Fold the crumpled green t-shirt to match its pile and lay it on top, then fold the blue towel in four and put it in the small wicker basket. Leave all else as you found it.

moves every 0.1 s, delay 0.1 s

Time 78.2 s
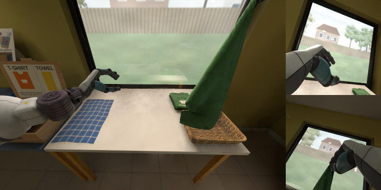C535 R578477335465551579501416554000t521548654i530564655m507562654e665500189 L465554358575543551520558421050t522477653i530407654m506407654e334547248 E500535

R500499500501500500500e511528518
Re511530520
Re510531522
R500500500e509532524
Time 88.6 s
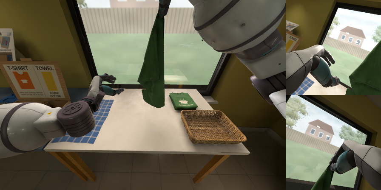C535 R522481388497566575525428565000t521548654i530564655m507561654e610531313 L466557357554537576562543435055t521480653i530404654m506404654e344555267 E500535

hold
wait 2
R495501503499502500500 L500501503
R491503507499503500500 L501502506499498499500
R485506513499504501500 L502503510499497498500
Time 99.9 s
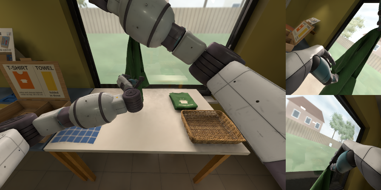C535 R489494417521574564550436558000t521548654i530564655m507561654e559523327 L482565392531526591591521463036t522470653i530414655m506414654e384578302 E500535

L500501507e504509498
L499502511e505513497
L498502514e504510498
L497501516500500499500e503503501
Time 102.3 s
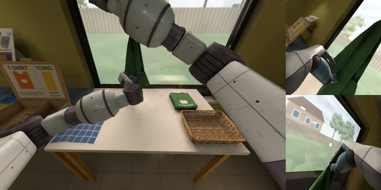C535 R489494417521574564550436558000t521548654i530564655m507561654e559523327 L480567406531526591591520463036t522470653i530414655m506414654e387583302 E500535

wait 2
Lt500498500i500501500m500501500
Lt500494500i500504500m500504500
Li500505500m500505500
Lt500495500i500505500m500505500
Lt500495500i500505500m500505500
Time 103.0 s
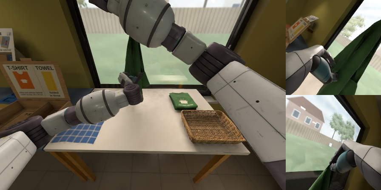C535 R489494417521574564550436558000t521548654i530564655m507561654e559523327 L480567406531526591591520463028t522466653i530417655m506417654e387583302 E500535

Lt500496500i500505500m500505500
Lt499495500i500505500m500505500
Lt499495500i500505500m500505500
Lt500495500i500505500m500505500
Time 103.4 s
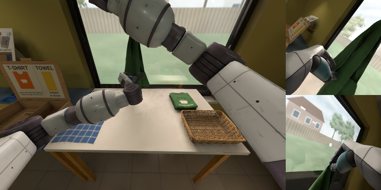C535 R489494417521574564550436558000t521548654i530564655m507561654e559523327 L480567406531526591591520463016t521460654i530424655m506424654e387583302 E500535

Lt500495500i500505500m500505500
Lt500495500i500505500m500505500
Lt500495500i500506500m500505500
Lt500495500i500506500m500505500
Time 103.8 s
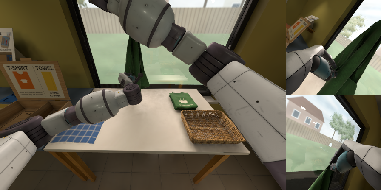C535 R489494417521574564550436558000t521548654i530564655m507561654e559523327 L480567406531526591591520463005t521455654i530429655m506429655e387583302 E500535

Lt500495500i500506500m500505500
Lt500494500i500506500m500505500
Lt500493499i500507499m500505500
Lt501490497i500508498m500502499
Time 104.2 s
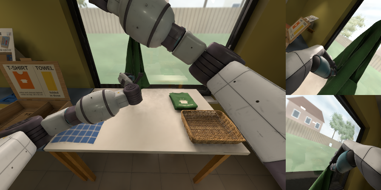C535 R489494417521574564550436558000t521548654i530564655m507561654e559523327 L480567406531526591591520463000t521451654i530433656m506435655e387583302 E500535

Lt502479492i499515494m500506496
Lt503469487i499521491m501509495
Lt503469488
hold
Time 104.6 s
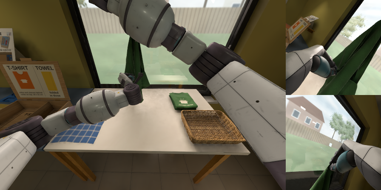C535 R489494417521574564550436558000t521548654i530564655m507561654e559523327 L480567406531526591591520463000t520450654i528435655m506437654e387583302 E500535

hold
hold
hold
L499499499e497496500
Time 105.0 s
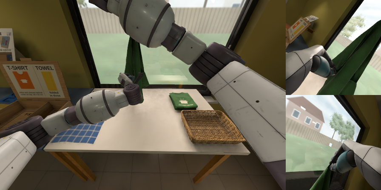C535 R489494417521574564550436558000t521548654i530564655m507561654e559523327 L480567406531526591591520463000t519449654i525434655m506437654e387583302 E500535

R503501498500498500500 L496497498499502501500
R505502497499496500500 L492493496499504502500
R509503495499494500500 L487489493498507504500
R512503493499493500500 L482486491498508505500
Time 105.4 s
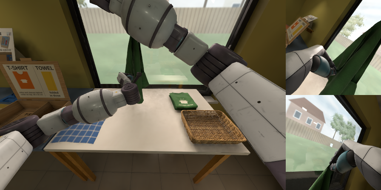C535 R490494417519574564549436560000t521548654i530564655m507561654e562524327 L479566405533527590589521461000t519449654i525434655m506437654e384581301 E500535

R513504493498492500500 L481484491498509505500e466480482
R513504493498492500500 L481485491497510505500e467478481
R513505493498491499500 L481485491497510505500e468478479
R512505493499491499500 L481485491497509505500e470479479
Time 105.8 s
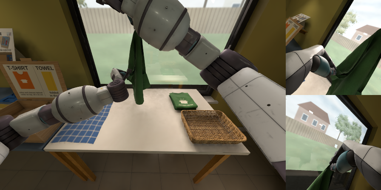C535 R496496413511576564540437567000t521548654i530564655m507561654e575529325 L471559400543534583580527447000t519449654i525434655m506437655e367571291 E500535

R513503493499492500500 L481484491497509505500e471479478
R512505493498492500500 L482485491497509505500e473480478
R510503494499493500500 L486487493498508504500e478483481
R507502495499495500500 L490492495499506503500
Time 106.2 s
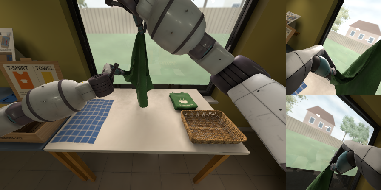C535 R500498410504577564530438572000t521548654i530564655m507561654e585533323 L463553396551541576571530436000t519449654i525434655m506437655e356563283 E500535

L494496497
hold
hold
L500500501
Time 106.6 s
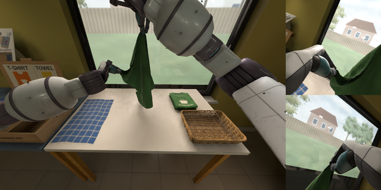C535 R502499409502577564528439574000t521548654i530564655m507561654e587534323 L461551395553542574568531433000t519449654i525434655m506437655e354562281 E500535

hold
hold
hold
hold
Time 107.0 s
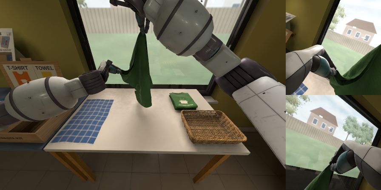C535 R502499409502577564528439574000t521548654i530564655m507561654e587534323 L461551395553542574568531433000t519449654i525434655m506437655e354562281 E500535

hold
hold
hold
hold
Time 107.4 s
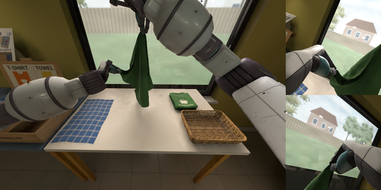C535 R502499409502577564528439574000t521548654i530564655m507561654e587534323 L461551395553542574568531434000t519449654i525434655m506437655e354562281 E500535

hold
hold
hold
hold
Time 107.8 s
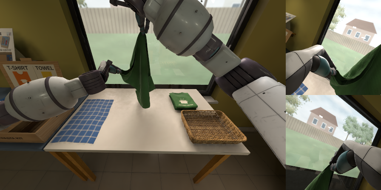C535 R502499409502577564528439574000t521548654i530564655m507561654e586534323 L461551395553542574568531434000t519449654i525434655m506437655e354562281 E500535

hold
hold
hold
hold
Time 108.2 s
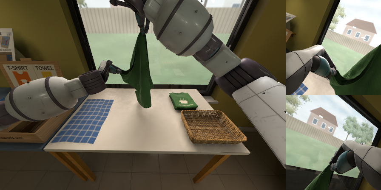C535 R502499409502577564528439574000t521548654i530564655m507561654e586534323 L461551395553542574568531434000t519449654i525434655m506437655e354562281 E500535

hold
hold
hold
hold
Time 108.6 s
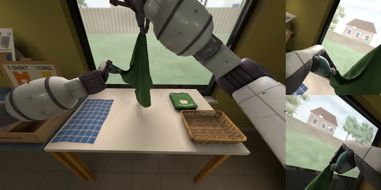C535 R502499409502577564528439574000t521548654i530564655m507561654e586534323 L461551395553542574568531434000t519449654i525434655m506437655e354562281 E500535

hold
hold
hold
hold
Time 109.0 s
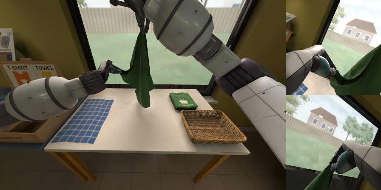C535 R502499409502577564528439574000t521548654i530564655m507561654e586534323 L461551395553542574568531434000t519449654i525434655m506437655e354562281 E500535

hold
hold
hold
hold
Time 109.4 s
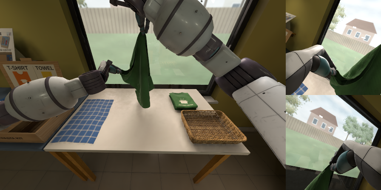C535 R502499409502577564528439574000t521548654i530564655m507561654e586534323 L461551395553542574568531434000t519449654i525434655m506437655e354562281 E500535

hold
hold
hold
hold
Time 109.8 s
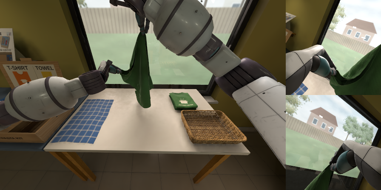C535 R502499409502577564528439574000t521548654i530564655m507561654e587534323 L461551395553542574568531434000t519449654i525434655m506437655e354562281 E500535

hold
hold
hold
hold
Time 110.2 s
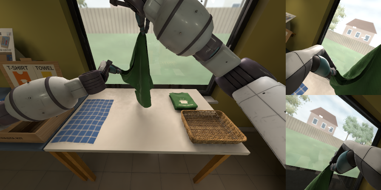C535 R502499409502577564528439574000t521548654i530564655m507561654e587534323 L461551395553542574568531434000t519449654i525434655m506437655e354562281 E500535

hold
hold
hold
hold
